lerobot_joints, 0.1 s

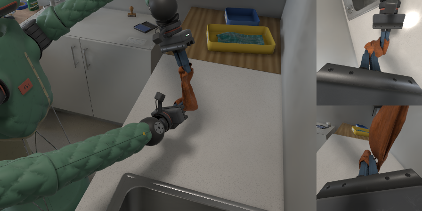R joints 124 52 -130 115 55 14 16, 793 -112 159, 44 88 -17, 81 -31 49, 4. L joints 121 23 -95 96 100 -70 -51, 791 -111 305, 41 -30 -86, -69 51 -51, 5. Torso joints 538. Base. Camera 791 -896 840, -8 74 -66, 99 12 2
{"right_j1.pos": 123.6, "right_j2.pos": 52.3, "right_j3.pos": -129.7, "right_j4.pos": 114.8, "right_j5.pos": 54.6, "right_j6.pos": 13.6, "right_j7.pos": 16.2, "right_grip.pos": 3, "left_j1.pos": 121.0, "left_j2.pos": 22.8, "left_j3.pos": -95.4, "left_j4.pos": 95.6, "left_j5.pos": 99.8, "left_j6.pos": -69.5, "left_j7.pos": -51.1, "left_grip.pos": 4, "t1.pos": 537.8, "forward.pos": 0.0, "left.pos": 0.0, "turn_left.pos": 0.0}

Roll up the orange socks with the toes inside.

{"right_j1.pos": 123.6, "right_j2.pos": 52.3, "right_j3.pos": -129.9, "right_j4.pos": 115.2, "right_j5.pos": 63.0, "right_j6.pos": 13.7, "right_j7.pos": 32.6, "right_grip.pos": 0, "left_j1.pos": 120.3, "left_j2.pos": 23.7, "left_j3.pos": -95.8, "left_j4.pos": 96.8, "left_j5.pos": 98.1, "left_j6.pos": -67.9, "left_j7.pos": -50.4, "left_grip.pos": 3, "t1.pos": 537.6, "forward.pos": 0.0, "left.pos": 0.0, "turn_left.pos": 0.0}
